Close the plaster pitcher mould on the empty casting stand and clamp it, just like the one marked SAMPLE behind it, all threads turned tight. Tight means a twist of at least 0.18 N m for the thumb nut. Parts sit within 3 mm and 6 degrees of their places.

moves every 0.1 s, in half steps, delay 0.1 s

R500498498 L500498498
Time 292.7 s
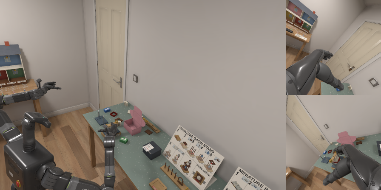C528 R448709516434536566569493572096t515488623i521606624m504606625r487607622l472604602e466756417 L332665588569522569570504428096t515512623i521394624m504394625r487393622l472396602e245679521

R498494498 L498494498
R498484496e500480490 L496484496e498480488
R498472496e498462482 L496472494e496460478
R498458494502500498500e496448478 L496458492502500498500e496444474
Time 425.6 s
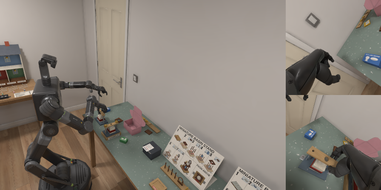C528 R417754627499600503581499559026t515527624i524568625m506568625r490543556l478542551e402731535 L407746706528593525407532483032t515486624i515421625m506457574r490460566l479461559e293713685

R498508498
R498510496
R498510496
R500508498
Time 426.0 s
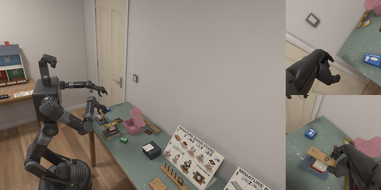C528 R417756627499600503581499559026t515527624i524568625m506568625r490543556l478542551e401732534 L407746706528593525407532483032t515486624i515421625m506457574r490460566l479461559e293713685

R500508498
R500508498
R500506498
R500504498
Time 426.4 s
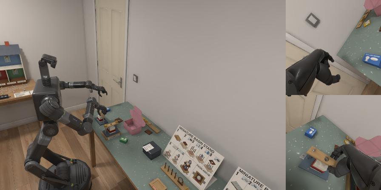C528 R417758627499600503581499559026t515527624i524568625m506568625r490543556l478542551e401732534 L407746706528593525407532483032t515486624i515421625m506457574r490460566l479461559e293713685

R498502498
hold
hold
R500498498t500511497
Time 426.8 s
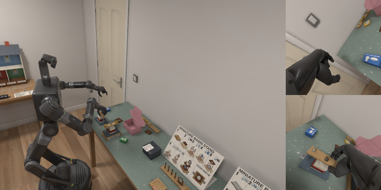C528 R417759627499600503581499559026t515527624i524568625m506568625r490543556l478542551e401733534 L407746706528593525407532483032t515486624i515421625m506457574r490460566l479461559e293713685

Rt500505499i499497499m500498499
Rt500499500i500501500m500501500
hold
Rt500499500i500502500m500502500
Rt500498500i500502500m500502500
Rt500497500i500503500m500503500
Rt500495500i500504500m500504500r500499502l500499501
Rt500495500m500503500r500498506l501497503
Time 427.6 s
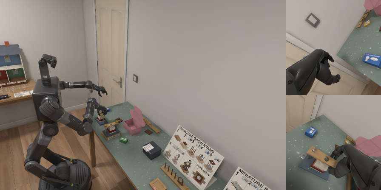C528 R417759627499600503581499559033t515524624i524572625m506572625r490543556l478542551e401733534 L407746706528593525407532483032t515486624i515421625m506457574r490460566l479461559e293713685

Rr500498504l501498506
Rr500499507l501499504
Rr500499505l500500502
Rr500499505l500500502
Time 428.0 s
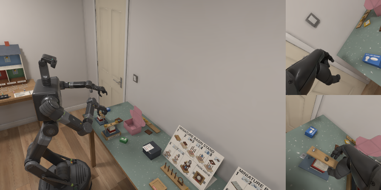C528 R417759627499600503581499559039t515520624i524574625m506574625r490541562l479540556e401733534 L407746706528593525407532483032t515486624i515421625m506457574r490460566l479461559e293713685

Rr500500502
Rr500500501
Rl500500502
R500484498
R500464498
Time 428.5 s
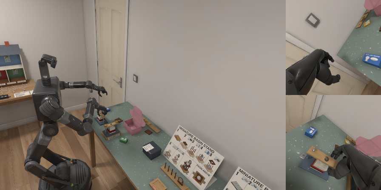C528 R417759627499600503581499559040t515520624i524574625m506574625r490540566l478540558e401733534 L407746706528593525407532483032t515486624i515421625m506457574r490460566l479461559e293713685

R506442484502502496500e520482500
R516426464506502492500l501499501
R528426438510504486500
R538438420514504482500
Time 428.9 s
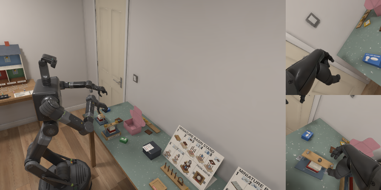C528 R419747622504600506581494558040t515520624i524574625m506574625r490540566l479539560e404730532 L407746706528593525407532483032t515486624i515421625m506457574r490460566l479461559e293713685

R542454406516504482500
R547462402518502482500
R549468400516504482500e507494382
R549476402512504482500e503486384
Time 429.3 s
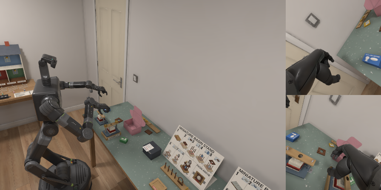C528 R429737604517597517581476554040t515520624i524574625m506574625r490540566l479539560e407730513 L407746706528593525407532483032t515486624i515421625m506457574r490460566l479461559e293713685

R551480400508504486500e497480386
R551484400502504490500e493474392
R551486400498504492500e493464400
R553490402494504494500e492456406
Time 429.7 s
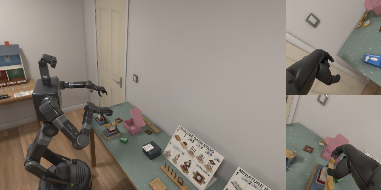C528 R439733584527594521579466551040t515520624i524574625m506574625r490540566l479539560e407726490 L407746706528593525407532483032t515486624i515421625m506457574r490460566l479461559e293713685

R555494400490506498500
R553498402488506500500
R553502402488504500500
R555506400488504500500
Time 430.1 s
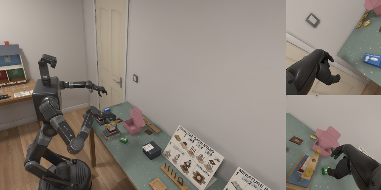C528 R450733564529595513581469550040t515520624i524574625m506574625r490540566l479539560e405717471 L407746706528593525407532483032t515486624i515421625m506457574r490460566l479461559e293713685

R553514400490506498500
R550524404494506496500
R546534412498504494500
R538542426500502494500
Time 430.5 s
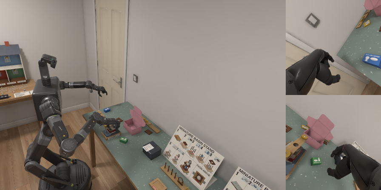C528 R461736544531595507582470549040t515520624i524574625m506574625r490540566l479539560e399707456 L407746706528593525407532483032t515486624i515421625m506457574r490460566l479461559e293713685

R524544450500502494500e476480472
R512540474500502496500
R504526490
R502512498
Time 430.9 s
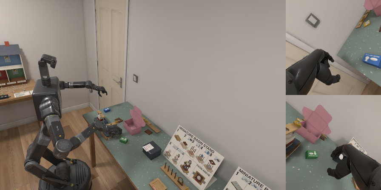C528 R466745535534594507581467548040t515520624i524574625m506574625r490540566l479539560e393702450 L407746706528593525407532483032t515486624i515421625m506457574r490460566l479461559e293713685

hold
hold
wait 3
R500498502
hold
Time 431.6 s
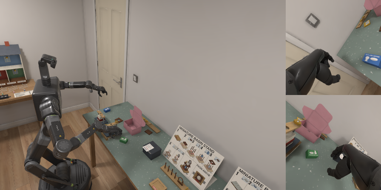C528 R466746535534594506581467548040t515520624i524574625m506574625r490540566l479539560e393703450 L407746706528593525407532483032t515486624i515421625m506457574r490460566l479461559e293713685

hold
R500500500
B504498497
B513494491
B526489481
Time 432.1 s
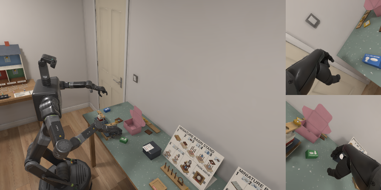C528 R466745534534594506581467548040t515520624i524574625m506574625r490540566l479539560e393703450 L408745706528593525407532484032t515486624i515421625m506457574r490460566l479461559e294713685

B538483472
B548478465
B555474460
B557472458
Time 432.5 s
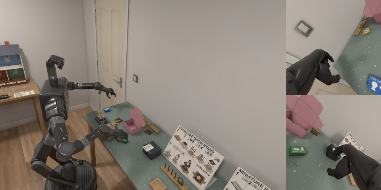C528 R482746522535594503585467540040t515520624i524574625m506574625r490540566l479539560e401704445 L439746697530593522406532492032t515486624i515421625m506457574r490460566l479461559e319713686

B556473459
R494496498 B552475462
B545479466
B535483473
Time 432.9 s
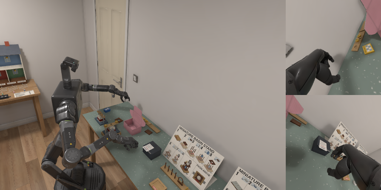C528 R502746501534594499589467530040t515520624i524574625m506574625r490540566l479539560e411703434 L479746680532593519405532503032t515486624i515421625m506457574r490460566l479461559e358713684

B523490483
R492494502500500498500 B510495493
hold
hold
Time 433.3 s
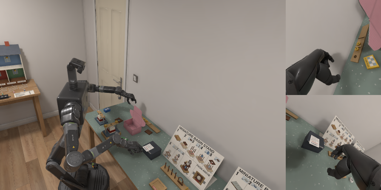C528 R508746493535594498591467526040t515520624i524574625m506574625r490540566l479539560e415703428 L493746673532593517405532507032t515486624i515421625m506457574r490460566l479461559e376712681

hold
hold
hold
hold
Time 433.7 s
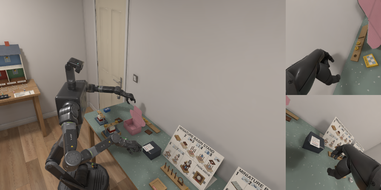C528 R507746493535594498590467527040t515520624i524574625m506574625r490540566l479539560e416703428 L492746673533593517406532507032t515486624i515421625m506457574r490460566l479461559e376713681

hold
hold
L502486496494498502500t500497500i500503500
L512478488488494502500t500495500i500505500
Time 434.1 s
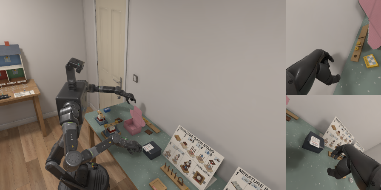C528 R507746493535594498590467527040t515520624i524574625m506574625r490540566l479539560e416703428 L492746673533593517405532506032t515486624i515421625m506457574r490460566l479461559e376713681

L532482470480488504500
L548498452476484506500t500496500i500504500
L560512442474480506500t500499500i500502500
L562524440472480506500t500494499i501507499m500500499r500500499l500500499
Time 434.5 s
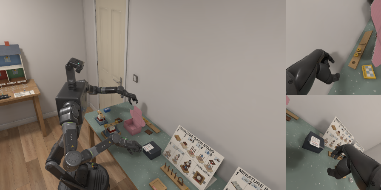C528 R507746493535594498590467527040t515520624i524574625m506574625r490540566l479539560e416703428 L499744666529596506405529493024t515481624i515426625m506457574r490460566l479461559e384717678

L560532444470480508500t500501500i500501500m500499500r500500501l500500501
L556536452470482510500t500495500i500505500m500500499r500500499l500500499
L548536460472484512500t499501501i499497501m500500501r500500501l500500501
L544536466470486514500m500500501
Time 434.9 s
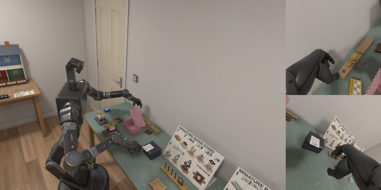C528 R507746493535594498591467527040t515520624i524574625m506574625r490540566l479539560e416703428 L511751655523597489405519475019t515478624i515430625m506457573r490460566l479461559e400726666

L542538472470486516500
L540544478472486516500t500501500
L538550486480490510500
L534552492490494506500
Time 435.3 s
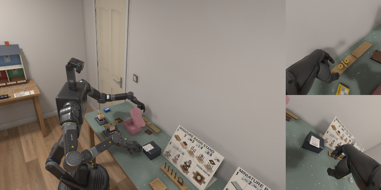C528 R507746493535594498590467527040t515520624i524574625m506574625r490540566l479539560e416703428 L520760648514595471407502464022t515479624i515427626m506457574r490460567l479461560e411728658

L526544496496498502500
L518530498
L508514500
hold
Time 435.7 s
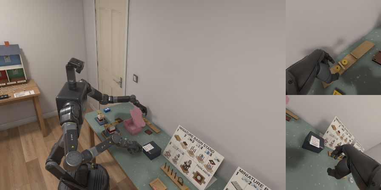C528 R508746493535594498591467527040t515520624i524574625m506574625r490540566l479539560e416703428 L525768647512594468407499463022t515479624i515427626m506457574r490460567l479461560e417728652

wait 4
L498498502
hold
hold
L498498502
hold
hold
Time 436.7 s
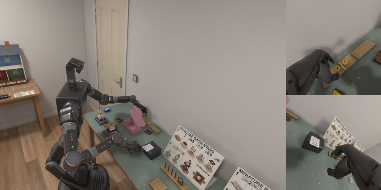C528 R507746493535594498591467527040t515520624i524574625m506574625r490540566l479539560e416703428 L525768648513594468407500462022t515479624i515427626m506457574r490460567l479461560e418728652

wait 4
L506512498500498500500
L514526496
L512532496
L506526498
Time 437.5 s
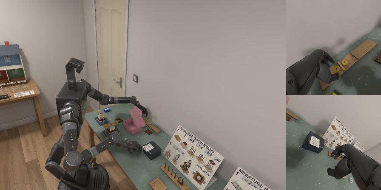C528 R507746493535594498590467527040t515520624i524574625m506574625r490540566l479539560e416703428 L527772647513594468408500462022t515479624i515427626m506457574r490460567l479461560e419729651

L500526500
L498524500
L498514500
L498504500
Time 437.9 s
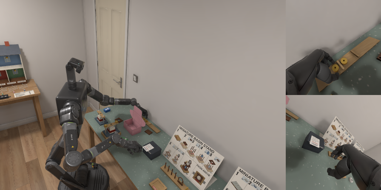C528 R507746493535594498591467527040t515520624i524574625m506574625r490540566l479539560e416703428 L528777647513594468408500462022t515479624i515427626m506457574r490460567l479461560e420729649

hold
Lt500497500i500504500
Lt500491500i500510500
Lt500495500i500507499
Lt501497499i501505498r500500499
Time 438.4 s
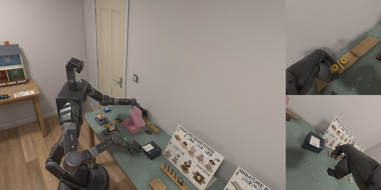C528 R507746493535594498591467527040t515520624i524574625m506574625r490540566l479539560e416703428 L528777647513594468408500462016t515475625i515432626m506457574r490460567l479461560e420729648

Lt501492498i501509497m500500497r500500497l500500498
Lt501492499i501507499l501500497
Lt500495500i500504500m500500497r500500497
Lm500500497r500500497l501500497
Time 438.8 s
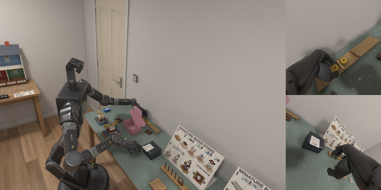C528 R507746493535594498591467527040t515520624i524574625m506574625r490540566l479539560e416703428 L528778647513594468408500462012t516473624i515436625m506456572r490460564l479461558e420729648

Lm500500497
Lr500499498l500499498
hold
L498494500
L496478500
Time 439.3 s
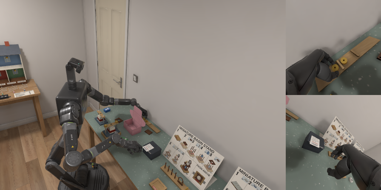C528 R507746493535594498590467527040t515520624i524574625m506574625r490540566l479539560e416703428 L527777647513594468408500462012t515473625i515435625m507456569r490459561l479460555e420729648

L492456502
L476432506
L458414508
L446404510
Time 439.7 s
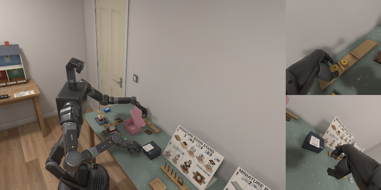C528 R508746493535594498591467527040t515520624i524574625m506574625r490540566l479539560e416703428 L526770647513594469408500462012t515473625i515435625m507456569r490459561l479460555e418729651

L444402510t500495499i501506499m500500499r500499499
L450400508504504496500t500494498i501507498m500500498l500500499
L456396504508508492500t500493498m500500497r500499498
L450398500516510488500t500492498i501508498r499499498l500499498
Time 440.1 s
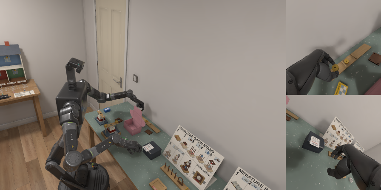C528 R507746493535594498590467527040t515520624i524574625m506574625r490540566l479539560e416703428 L515750649514594470408502462012t515473625i515436625m507456568r490459560l479460555e410727660

L440402498522512486500t500491498i501508498m500499497r499499497l500499498
L434406492528514484500l500499498
L430408486528516484500t500491498i501509498m500499498r500499498
L426412476526516486500l500500499e462466542
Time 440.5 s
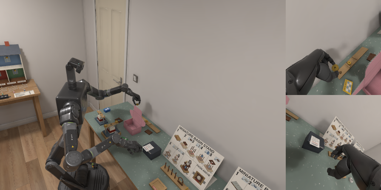C528 R507746493535594498590467527040t515520624i524574625m506574625r490540566l479539560e416703428 L504731649522596483406516471012t515473624i515436625m507455564r490458557l478459552e402723668

L426422464522516490500
L428446444516516494500
L432472428510518496500
L444508416506518498500
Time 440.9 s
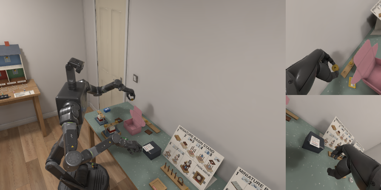C528 R507746493535594498590467527040t515520624i524574625m506574625r490540566l479539560e416703428 L490715642529596496405528484012t515473624i515436625m507455563r490457556l478459551e396718675

L460538412504518498500
L474562412506520498500t500492498i501507498
L486572422508518496500t500495499i501504499m500500501
L492574436510516496500t500496499m500501502r500501502l501501502
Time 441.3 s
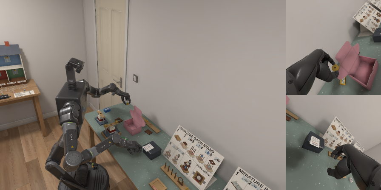C528 R507746493535594498590467527040t515520624i524574625m506574625r490540566l479539560e416703428 L481722624530595496405530498012t515473624i515436625m507455563r490457556l478459551e393723672

L496570448510514496500m500501503r500501503
L498556468508510496500t499496499m500501503r500501503l501501503
L500540484506506496500
L500520496
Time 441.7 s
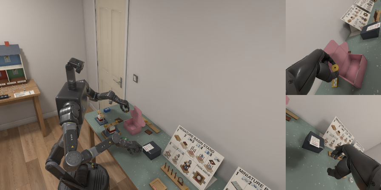C528 R507746493535594498590467527040t515520624i524574625m506574625r490540566l479539560e416703428 L480736613533595500406532510012t515473624i516436625m507456566r490458559l479460553e389730666

hold
hold
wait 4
L502498500t501495499i500504499m500500501r500501501
hold
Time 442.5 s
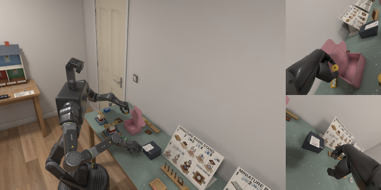C528 R507746493535594498590467527040t515520624i524574625m506574625r490540566l479539560e416703428 L480738613534594501406533511012t514473624i516436625m507457567r490458560l479460554e388731665

hold
hold
B497501500
B488504500
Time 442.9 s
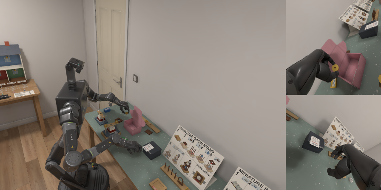C528 R507746493535594498590467527040t515520624i524574625m506574625r490540566l479539560e416703428 L480738613534594501406533511012t515473624i515436625m507457568r490459561l479460555e388731665

B475508500
L490496504 B462512500
B451516500
B444518499
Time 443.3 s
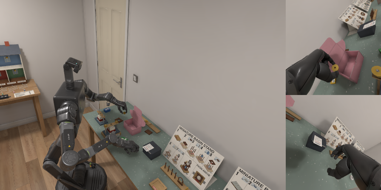C528 R499746495534594498591467527040t515520624i524574625m506574625r490540566l479539560e406703430 L472739614533594501406533511012t515473624i515436625m507457568r490459561l479460555e378731667

B441519499
B442519500
B446518500
B453515500
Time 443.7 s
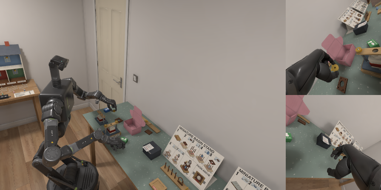C528 R473745500535594498590466526040t515520624i524574625m506574625r490540566l479539560e382703435 L446738619534594501406534511012t515473624i515436625m507457568r490459561l479460555e354731672

B463512500
B475508500
B488503500
hold
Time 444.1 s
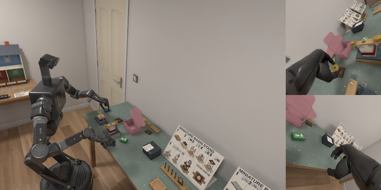C528 R456745503536593498590466526040t515520624i524574625m506574625r490540566l479539560e365704439 L429738623534594501407534511012t515473624i515436625m507457568r490459561l479460555e337731675

hold
hold
hold
hold
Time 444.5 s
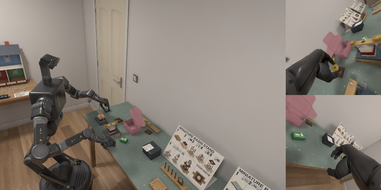C528 R457746503535594498591467526040t515520624i524574625m506574625r490540566l479539560e364704439 L430739622533594501406533511012t515473624i515436625m507457568r490459561l479460555e337731675

hold
hold
hold
L500486500496502504500
